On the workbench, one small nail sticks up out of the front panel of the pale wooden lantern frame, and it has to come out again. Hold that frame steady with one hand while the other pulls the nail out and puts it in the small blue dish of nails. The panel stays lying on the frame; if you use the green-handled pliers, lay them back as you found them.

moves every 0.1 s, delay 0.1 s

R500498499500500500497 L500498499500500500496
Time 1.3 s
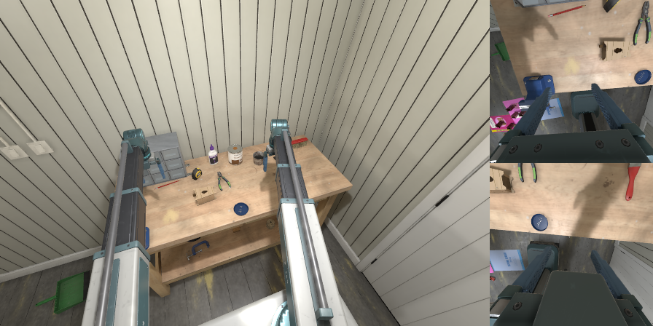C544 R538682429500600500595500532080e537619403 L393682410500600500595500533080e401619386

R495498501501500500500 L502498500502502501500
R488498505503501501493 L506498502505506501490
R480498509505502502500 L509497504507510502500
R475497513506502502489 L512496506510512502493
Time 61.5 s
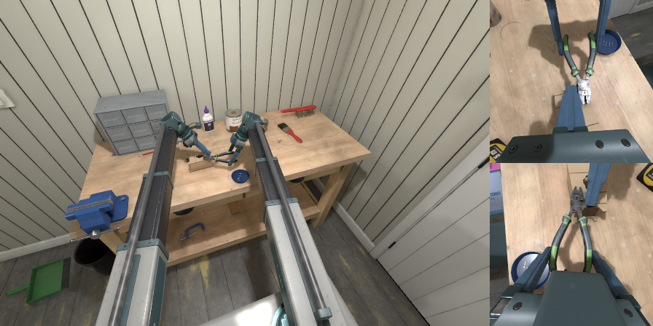C544 R482675440456590496491500600078e512619417 L457671443556583505509500400000e425619416

hold
L500498499
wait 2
L500499499500500501500
L500501499500500502500
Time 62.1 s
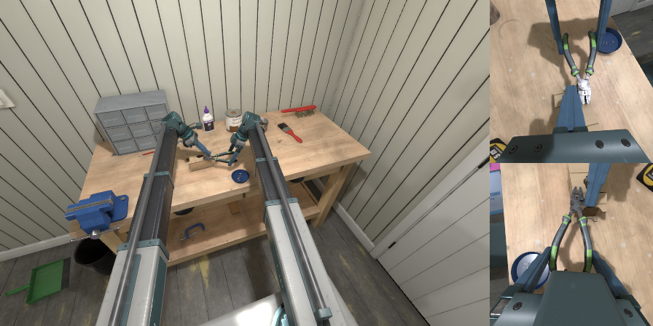C544 R482675440456590496491500600077e512619417 L457671443556583505509500400000e425619416

L500501499500500502500
hold
hold
L500501498500500502500
L500503498499500503500
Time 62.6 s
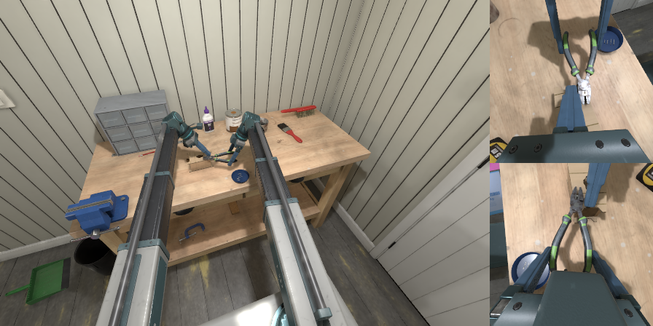C544 R482675440456590497491500600077e512619417 L457672444554584505509500400000e426619416

L500503498499500503500
hold
hold
L500502499
L500501499499500501500
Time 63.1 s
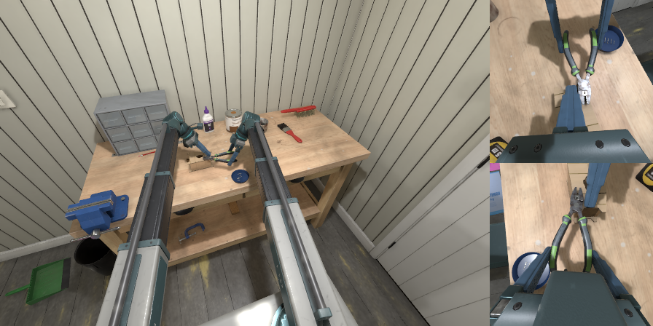C543 R481675441456590496491500600077e511619418 L456672444553584505509501400000e426619417

hold
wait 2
L500502498
L500502498500500503500
hold
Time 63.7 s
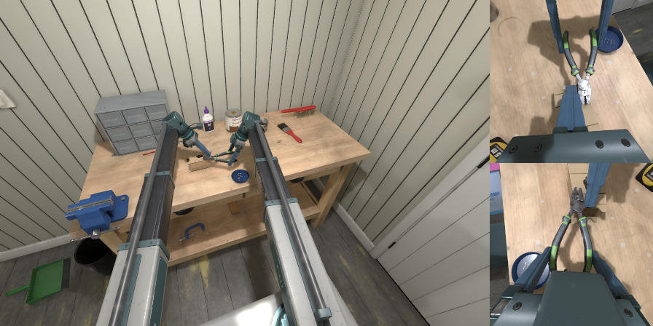C543 R482675441456590497491499600077e512619418 L456672444554584505509500400000e426619417

hold
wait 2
L500502499499501501500
hold
hold
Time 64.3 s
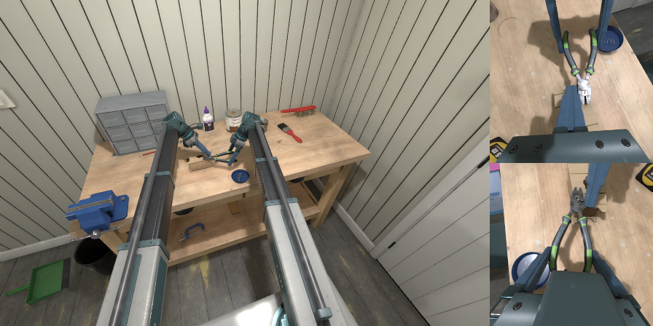C543 R481675441456590497491499600077e512619418 L456672444554584505508500400000e426619417

hold
R500497499500499502500
R500496499500499503500
R500496499500499503500
hold
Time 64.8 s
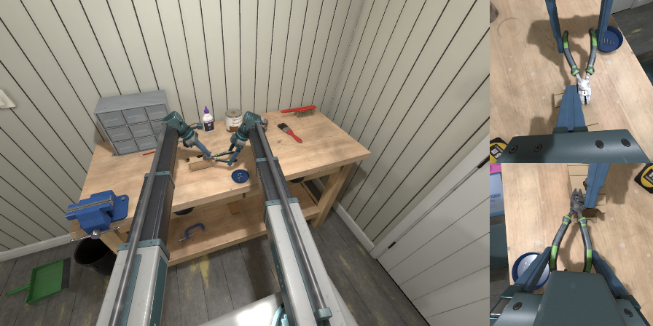C543 R482675440454589496491500600077e513619418 L456671444554584505508500400000e426619417

hold
L500502498500500502500
hold
hold
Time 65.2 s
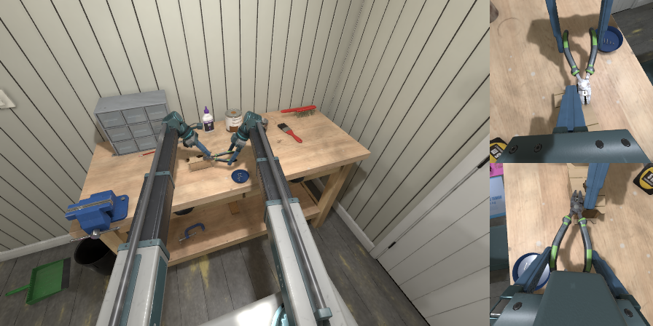C544 R481674440453588496491500600077e513619418 L456671444554584505509500400000e426619417

R500498500501499502500
R500496499500499503500
hold
hold
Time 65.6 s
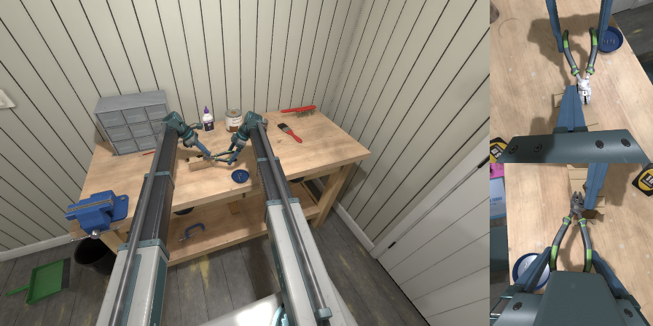C543 R481674440451587496491500600077e514619418 L456671444554584505509501400000e426619417

hold
R500497500501500501500
R500496500501500502500
hold
R500497500501499501500
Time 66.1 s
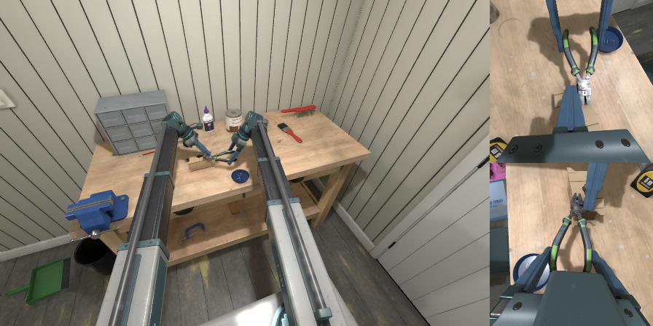C543 R481673440450587496491500600077e515619418 L456671444554584505509501400000e426619417

hold
hold
R500497500501500501500
R500496500501500502500
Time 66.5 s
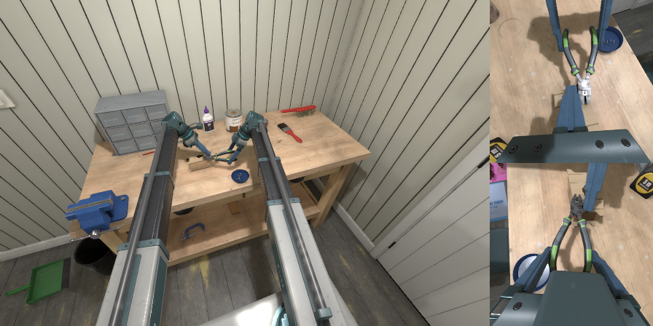C543 R481673440449586495491500600077e515619418 L456671444554584505509501400000e426619417

hold
hold
hold
R500500500501500499500
R500502500501500497500
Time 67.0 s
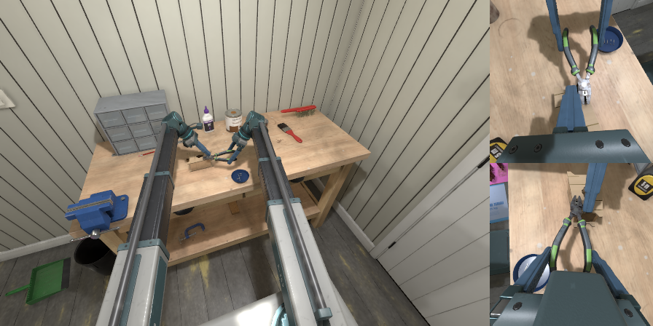C543 R481672440448585495491500600077e516619418 L456671444554584505509501400000e426619417

hold
hold
hold
L499497499500500498500
L498491498500500493500
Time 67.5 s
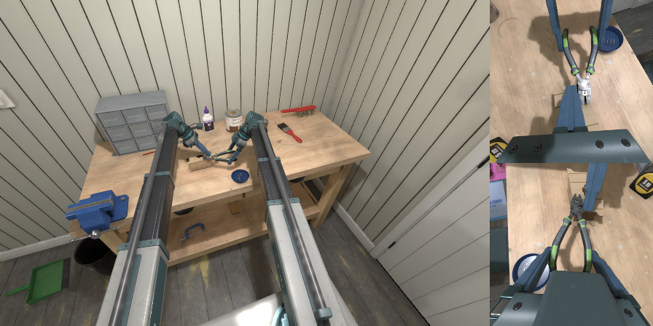C543 R481673440450586496491499600077e515619418 L456671444554584505509501400000e426619417

L493483497501499488500
L487476495501499485500
L478472494502498484500
L471471493502496484500
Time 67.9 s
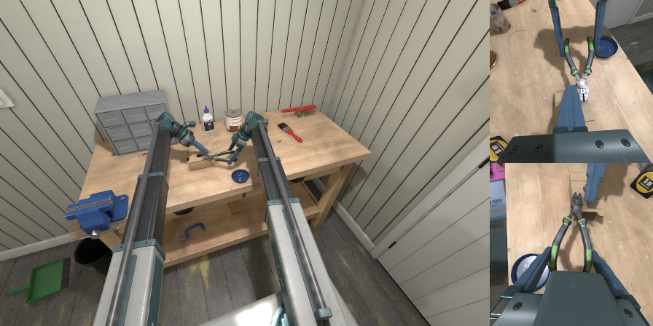C544 R481673440450587496491499600077e515619417 L454666443566575506510500400000e417619414

L464472491502495485500
L460473490502494486500
L457474490502494487500
L459477489502494489500
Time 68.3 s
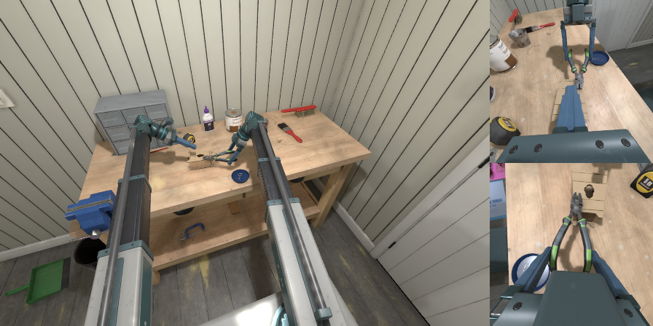C544 R481673440450587496491499600077e515619417 L439656440580558514517500401000e397619408

L466481491502495492500
L477486493502497495500
L488492497501498498500
hold
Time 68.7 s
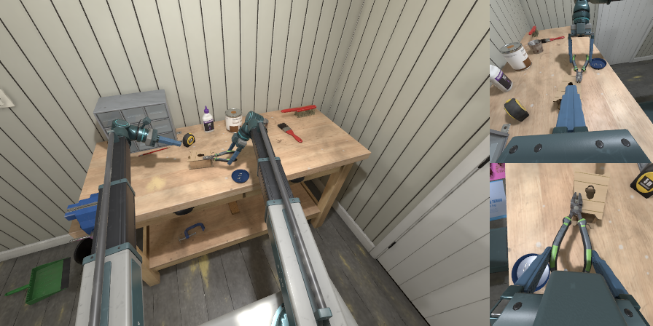C544 R481673440450587496491499600076e515619417 L425649437586547521524500403000e381619401

L500497499500500500500
hold
hold
R500497501500498500500
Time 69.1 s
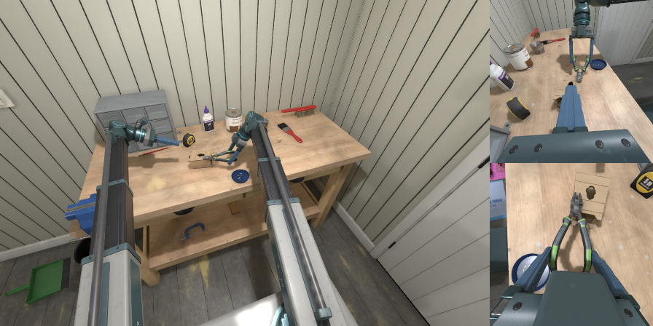C544 R481673440450587496491499600076e515619417 L424648437586546522524500403000e380619400

R499498502500496500500
R498498504500495500500
R496497505500494500500
R495497507500492500500
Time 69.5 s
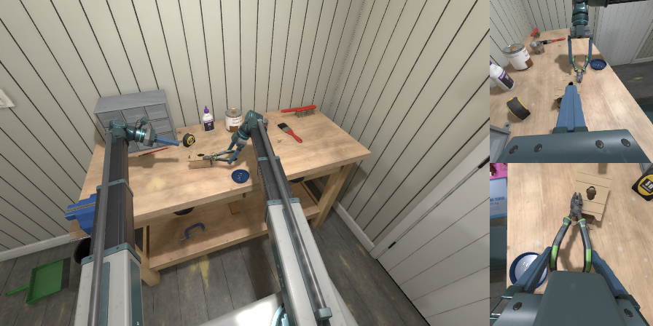C544 R481673441450587494486500599076e514619420 L424648437586546522524500403000e380619400

R495498508500491500500
R495498509501491500500
R494498509501491500500
R493498509501491500500
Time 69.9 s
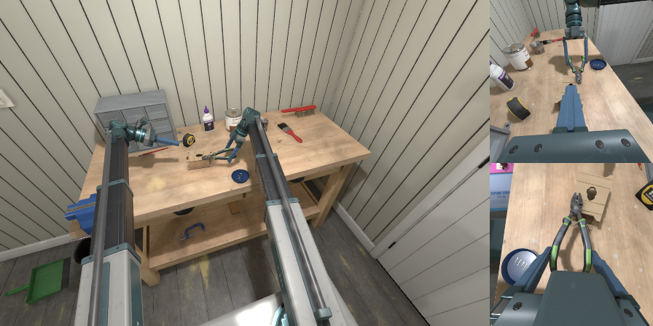C544 R479673445452587487474499597076e512619427 L424648437586546522524500403000e380619400

R493497508500491500500
R494497507500492499500
R494498506500493499500
R495497504501495500500
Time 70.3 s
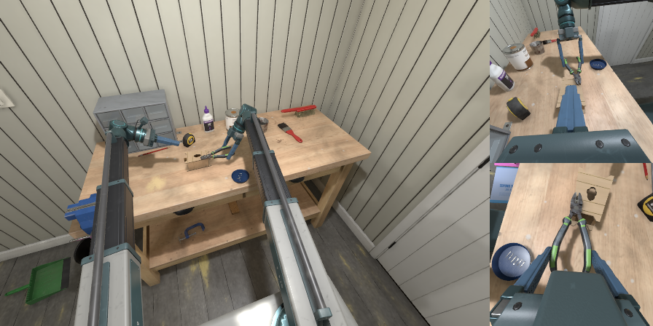C544 R476673449454587481462499592076e508619435 L424648437586546522524500403000e380619400

R496497503501496500500
hold
hold
hold
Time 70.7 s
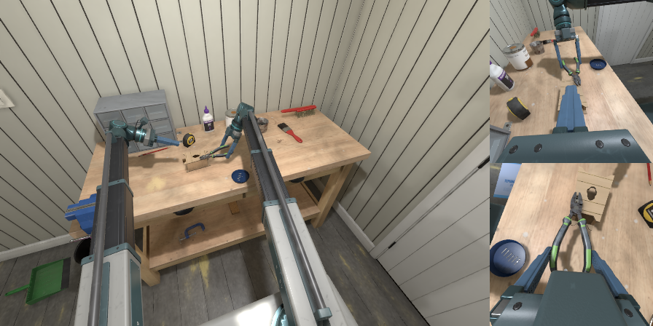C544 R475674450455587479456499590076e506619438 L424648437586547522524500403000e380619400

hold
L509501502499500502500
L520505506499499504500
R500498500 L530510509499498506500
L534513511498498508500
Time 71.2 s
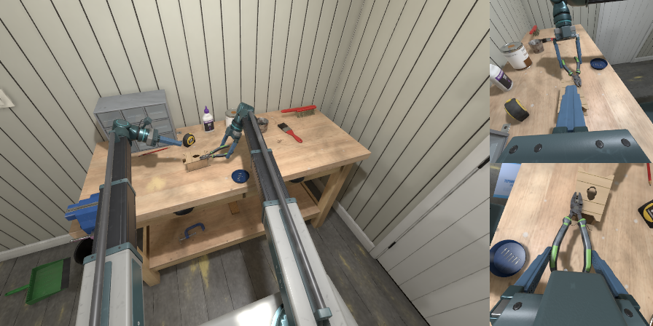C544 R475674450455587479456499590076e506619438 L428650438585549521525500403000e385619401

L536516512497498510500
L535519512497498511500
L531522510496498513500
L526522508496498514500
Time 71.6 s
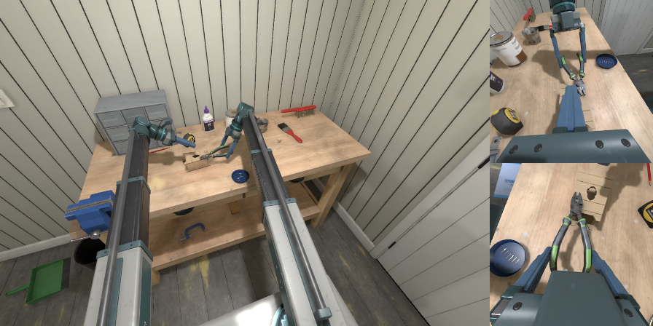C544 R475674450455587479456499590076e506619438 L443657443576561522527500404000e402619405

L515513504498499510500
L505504500
hold
hold
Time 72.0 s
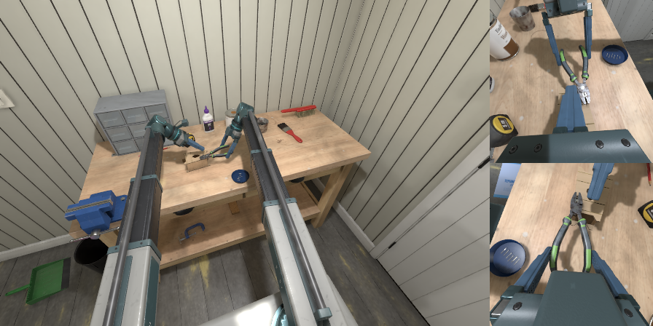C544 R475674450455587479456499590076e506619438 L450664445567571520529500404000e413619408

hold
L500498499
L500499499499500501500
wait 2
L500498499
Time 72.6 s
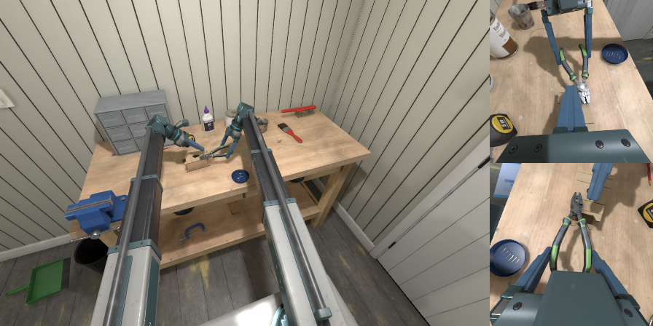C544 R475674450455587479456499590076e506619438 L450664445566572520529500404000e413619408

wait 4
L500499499500500501500
L500500499500500502500
hold
hold
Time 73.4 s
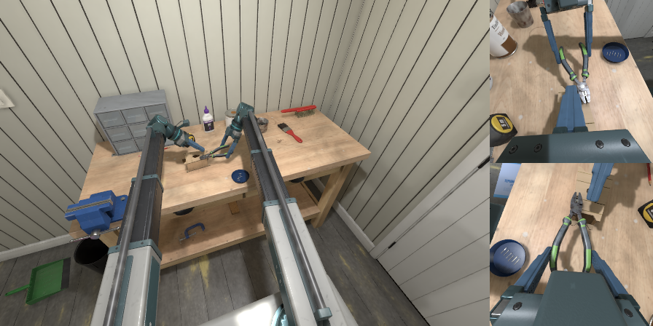C544 R475674450455587479456499590076e506619438 L450665445565573520529500404000e414619409

L500498499
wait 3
L500499499500500501500
L500500499500500502500
L500500499
hold
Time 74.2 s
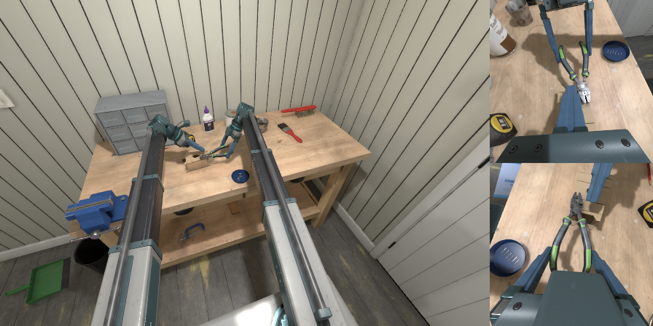C544 R475674450455587479456499590076e506619438 L450666445564574519529500404000e415619409

hold
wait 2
L500499499499500501500
L500500499
hold
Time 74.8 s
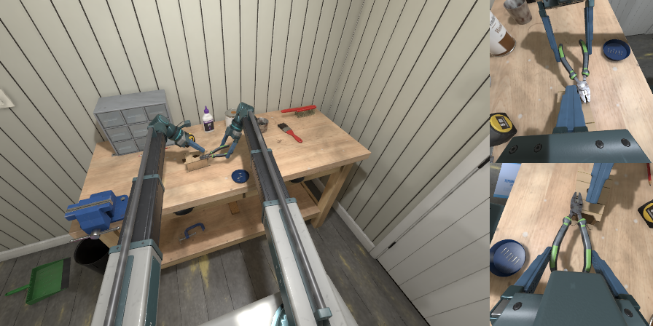C544 R475674450455587479456499590076e506619438 L450666445563575519529500404000e415619409

L500499499500500501500
hold
hold
hold
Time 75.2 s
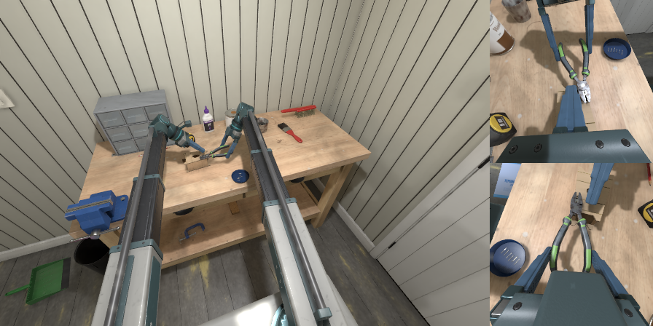C544 R475674450455587479456499590076e506619438 L450667445562576519529500404000e416619409

hold
L500499499500500501500
L500500499
L500499499500500501500
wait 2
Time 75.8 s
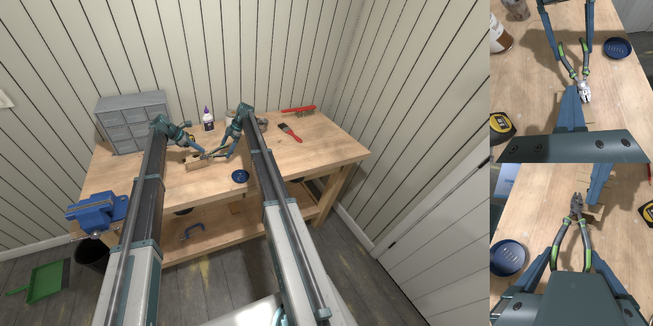C544 R475674450455587479456499590076e506619438 L450667445561577519529500404000e416619409

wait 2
L501500499499500502500
L502503499499500503500
L502505500498500505500
L502505500498499506500
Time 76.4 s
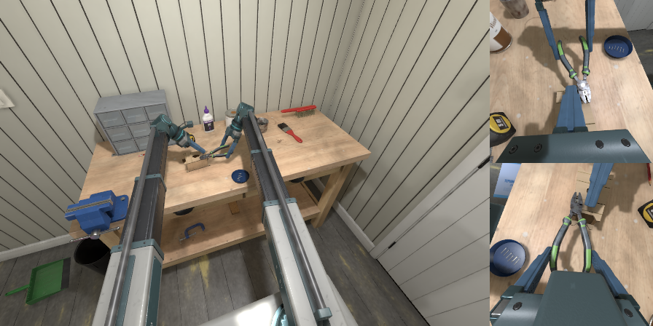C544 R475674450455587479456499590076e506619438 L450668445559579518529500404000e418619410

L502504500498499505500
L502502499499500504500
R500497499
hold
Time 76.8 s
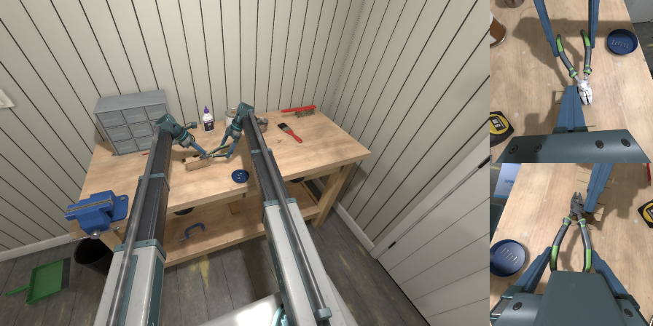C544 R475674450455587479456499590076e506619438 L451671446554583516529500404000e421619411

hold
L500499499499500502500
L500501499499500503500
hold
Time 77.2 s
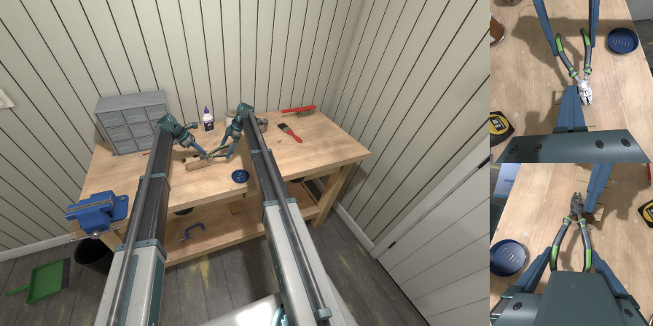C544 R475674451455587479456499590076e506619439 L451672446552584516529500404000e422619412

hold
hold
L500501499
L500501499499500501500
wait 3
R500498499499499501500
R500497499499499502500
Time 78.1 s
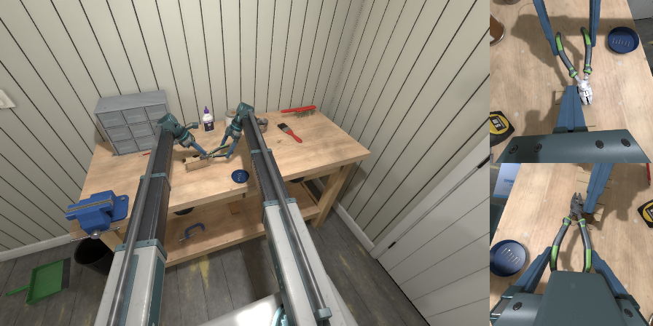C543 R474673451455587479457499590076e506619439 L451672447552584516530500404000e422619412

R500497499
hold
hold
R500497499499499501500
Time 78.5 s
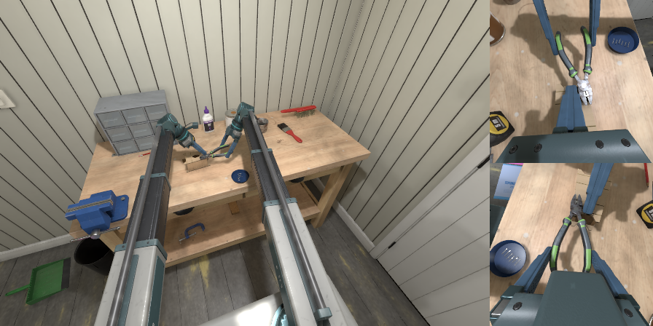C543 R474673451454586479457499590076e506619439 L451672447552584516530500404000e422619412

R500496499499499502500
R500496499499499502500
L500502499
hold
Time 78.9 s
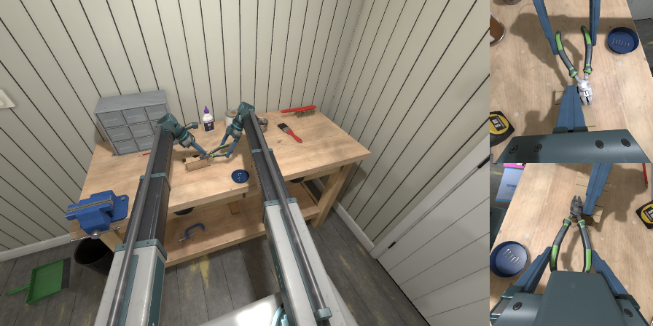C544 R474672451453585477457500590076e507619440 L451671446552584516530500404000e422619412

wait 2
R500499500
R499499501501498500500
R499499502501496500500
R498499503501495500500
R498499503501495500500
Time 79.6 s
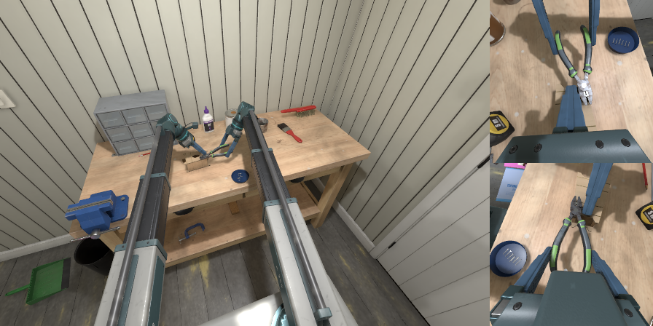C543 R474672451453585477455500590076e506619441 L451671447552584516530500405000e422619412

hold
hold
R500499500500499500500
hold
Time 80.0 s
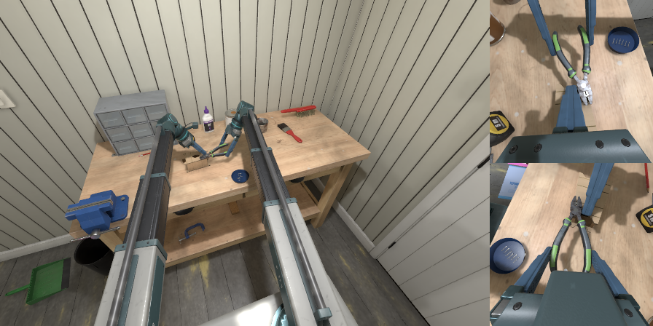C543 R474672452453585476452499588076e506619443 L451672447552584516530500404000e422619412

hold
R500499498500501500500
R501499497500502500500
R501499497500503500500
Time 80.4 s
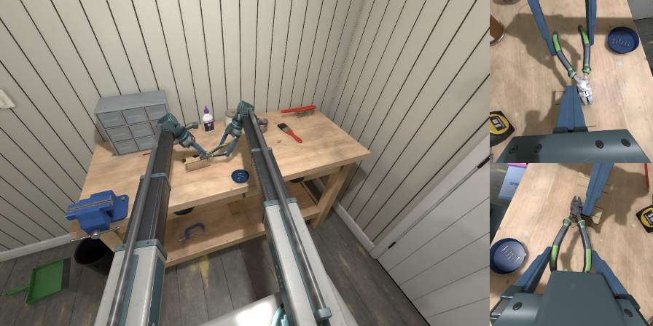C543 R474672452453585476453499588076e506619443 L451672447552584516530500404000e422619412

R501499496500503500500
R501499496500503500500
R501499496500503500500
R501499496500503500500
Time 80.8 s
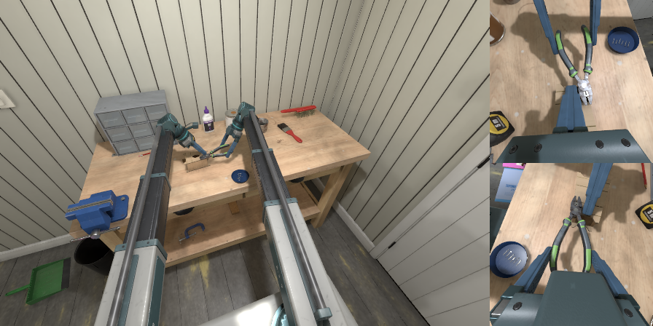C543 R474672451452585478458499591076e507619440 L451672447552584516530500404000e422619413

R501499496500503500500
hold
hold
hold
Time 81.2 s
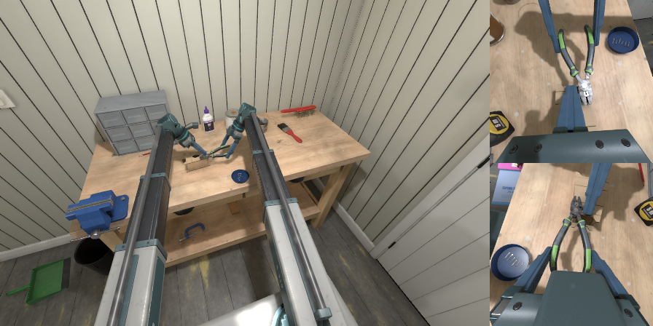C543 R475672450451585480461499592076e508619437 L451672447552584516530500404000e422619413

R500498499500500501500
R500497499499500502500
hold
hold
R500498500
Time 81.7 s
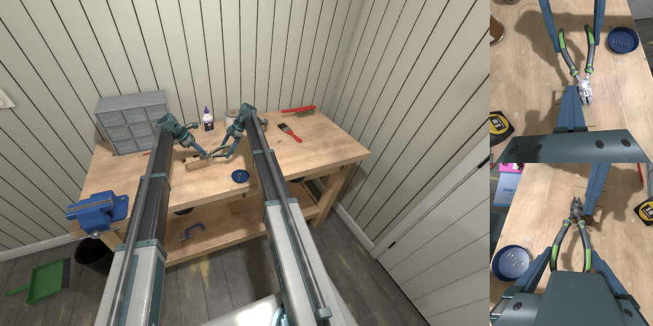C543 R475672450450584479462500592076e509619438 L451671447552584516530500404000e422619412

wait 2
R499498501501498501500
R499498502501496501500
R498499503500495501500
R498499503500495500500
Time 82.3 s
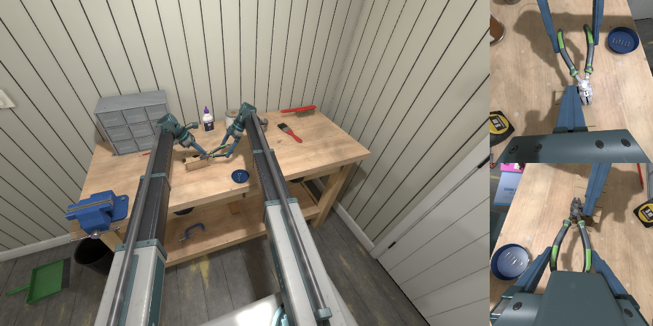C543 R475672450450584479459499591076e508619438 L451671447552584516530500405000e422619412

R498499503500495500500
R498499503500496501500
R498499503501496501500
R498499502501496501500
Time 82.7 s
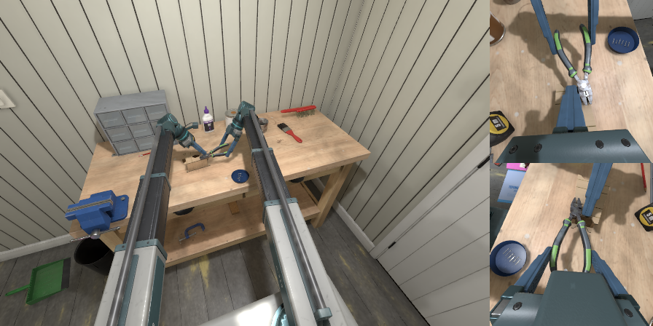C543 R474672452452584476454500589076e507619442 L451672447552584516530500404000e422619412

R499499501500497500500
hold
hold
hold
